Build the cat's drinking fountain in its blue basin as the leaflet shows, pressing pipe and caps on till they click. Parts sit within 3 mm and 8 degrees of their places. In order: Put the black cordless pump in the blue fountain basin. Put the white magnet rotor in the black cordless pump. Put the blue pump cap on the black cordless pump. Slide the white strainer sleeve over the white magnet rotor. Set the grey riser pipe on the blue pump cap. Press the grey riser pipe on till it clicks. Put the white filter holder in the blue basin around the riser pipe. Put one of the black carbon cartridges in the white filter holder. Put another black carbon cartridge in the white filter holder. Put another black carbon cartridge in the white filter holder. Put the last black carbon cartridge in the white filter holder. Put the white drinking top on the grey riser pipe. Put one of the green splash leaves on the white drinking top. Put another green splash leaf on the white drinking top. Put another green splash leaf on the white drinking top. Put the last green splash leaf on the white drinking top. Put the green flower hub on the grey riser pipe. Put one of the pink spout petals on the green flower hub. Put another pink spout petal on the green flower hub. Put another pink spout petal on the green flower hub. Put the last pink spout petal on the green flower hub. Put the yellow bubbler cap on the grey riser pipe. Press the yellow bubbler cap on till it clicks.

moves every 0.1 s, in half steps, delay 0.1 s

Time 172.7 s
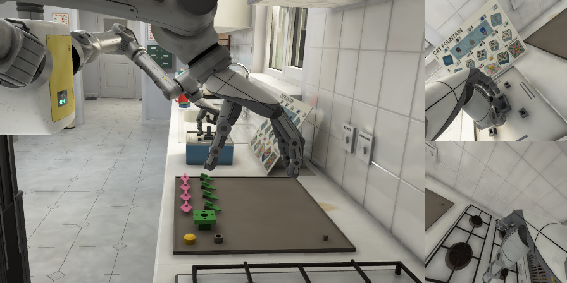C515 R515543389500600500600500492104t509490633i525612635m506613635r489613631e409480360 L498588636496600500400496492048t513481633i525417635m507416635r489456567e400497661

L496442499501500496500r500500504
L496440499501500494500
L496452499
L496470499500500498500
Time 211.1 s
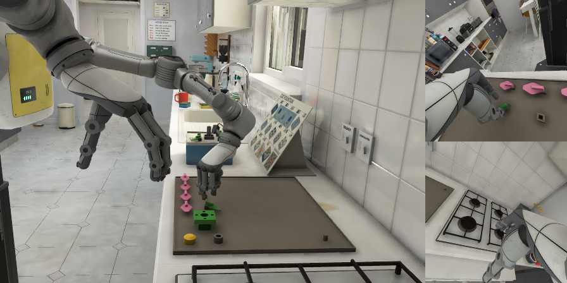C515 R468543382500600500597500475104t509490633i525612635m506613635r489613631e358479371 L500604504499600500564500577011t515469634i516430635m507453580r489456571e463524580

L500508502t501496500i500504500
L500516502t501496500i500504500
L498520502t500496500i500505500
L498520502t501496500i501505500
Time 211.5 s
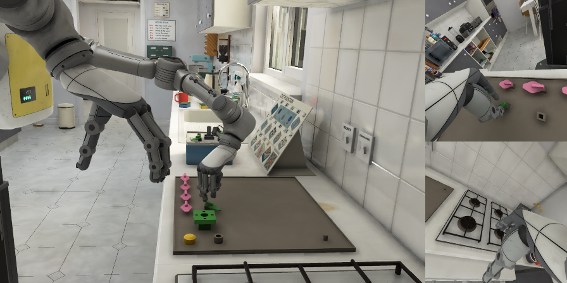C515 R468543382500600500597500475104t509490633i525612635m506613635r489613631e358479371 L500606504499600500564500577006t516465634i517433635m507453580r489456571e462526579

L498514502i501505500
L498508502t501496500i501505500
Lt500496500i500505500
Li500502500
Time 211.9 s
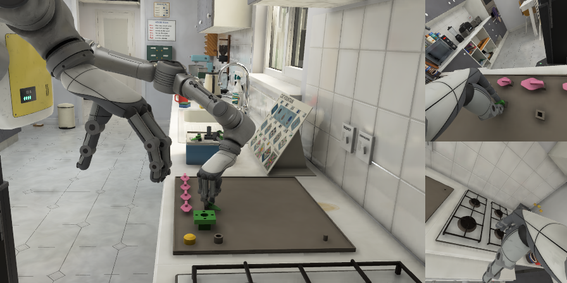C515 R468543382500600500597500475104t509490633i525612635m506613635r489613631e358479371 L500609504499600500564500577000t517461634i518439636m507453580r489456571e462528578

Lt500497499i500504498
Lt501492497i502510496m500500497r500500497
Lt501486495i503515494
Lt501486495m500500496r500500497
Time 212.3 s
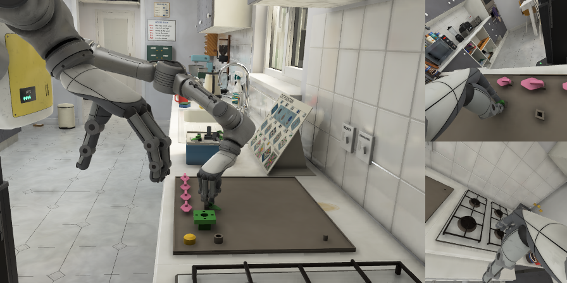C515 R468543382500600500597500475104t509490633i525612635m506613635r489613631e358479371 L500610504499600500564500577000t517460634i518440635m507453579r489456570e462528578

Lt501487495i502515494m500500497r500500497
Lt501487495m500500497r500500497
Lt501487496m500500497r500500497
Lt501487496m500500497r500499497
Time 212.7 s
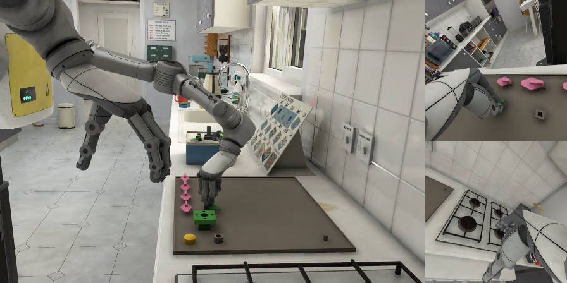C515 R468543382500600500597500475104t509490633i525612635m506613635r489613631e358479371 L500610504499600500564500577000t517459634i517440635m507452575r489456566e462528578

Lt501487496m500500497r500499497
Lt501487495m500500497r500499497
L497498504t501487495m500500497r500499497
L497498506t501487495m500500497
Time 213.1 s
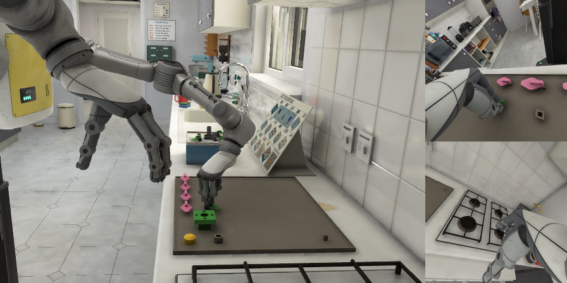C515 R468543382500600500597500475104t509490633i525612635m506613635r489613631e358479371 L500610504499600500564500577000t517459634i517440635m507452571r489455562e462528578

Lt501487496m500499498r500499499
Lt501487496m500499498
Lt501487496
Lt501487495
L497496504t500487495
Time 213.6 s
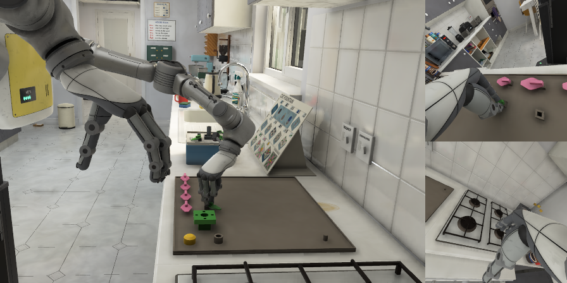C515 R468543382500600500597500475104t509490633i525612635m506613635r489613631e358479371 L500609504499600500564500577000t517459634i517440635m507451568r489454560e462528578

L497490504t500487495
L497480504t500487496
L497472504t500487496
L497462508500498498500t500487496e505472509
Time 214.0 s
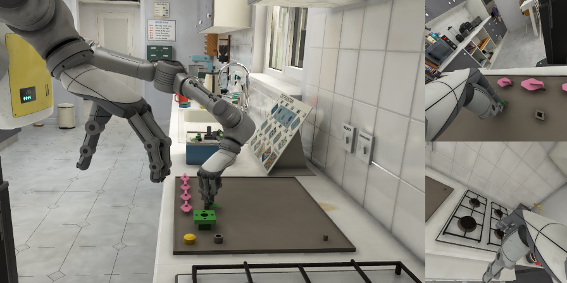C515 R468543382500600500597500475104t509490633i525612635m506613635r489613631e358479371 L500607504499600500564500577000t517459634i517440635m507451567r489454560e462526580

L496450516500492500500t500487495e507462523
L495446536502478500500t500486495
L493450564502456500500t500486495
L489456587502442502500t500487495
